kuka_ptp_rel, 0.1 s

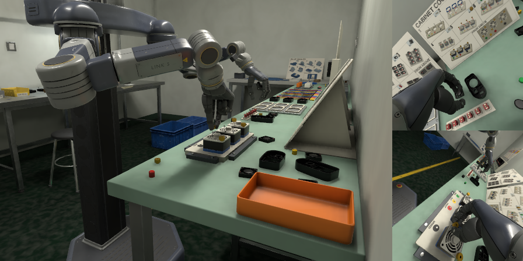R joints 42 76 -77 88 105 -79 -53, 460 -95 81, 0 1 -100, -10 99 1, 6, tips 15 36 124, 24 56 125, 6 58 125, -10 43 56, -22 41 51. L joints 90 74 -75 106 71 -71 12, 450 405 98, 0 0 -100, -100 0 0, 22, tips 16 -28 125, 24 -65 125, 6 -65 125, -10 -40 66, -22 -40 59. Torso joints 477. Base. Camera 775 -791 267, -45 85 -26, 88 47 0

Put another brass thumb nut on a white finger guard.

R: PTP_REL {A1 -0.12, A2 -0.07, A3 -0.19, A4 -0.09, A5 -0.17, A6 -0.02, A7 0.07}
R: GRIP(0.0)
R: SET_middle({middle_x 0.0, middle_y -1.1, middle_z -0.8})
L: GRIP(21.9)
